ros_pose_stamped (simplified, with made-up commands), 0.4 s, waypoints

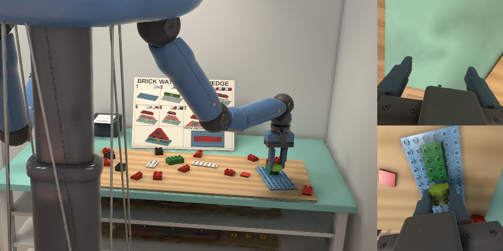R 413 -641 65, 1 0 -100, 9 -100 0, 30. L 508 194 112, 0 0 -100, 0 -100 0, 94. Base. Camera -1308 -228 767, 95 -5 -31, -4 -100 4
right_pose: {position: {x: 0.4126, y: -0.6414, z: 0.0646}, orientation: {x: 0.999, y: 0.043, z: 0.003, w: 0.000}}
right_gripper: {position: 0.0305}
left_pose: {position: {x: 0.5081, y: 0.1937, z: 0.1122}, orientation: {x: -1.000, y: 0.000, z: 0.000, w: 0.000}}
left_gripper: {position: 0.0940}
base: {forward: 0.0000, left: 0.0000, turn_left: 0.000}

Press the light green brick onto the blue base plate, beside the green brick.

right_pose: {position: {x: 0.4127, y: -0.6421, z: 0.0545}, orientation: {x: 0.999, y: 0.047, z: 0.003, w: 0.000}}
right_gripper: {position: 0.0000}
base: {forward: 0.0001, left: 0.0001, turn_left: 0.000}
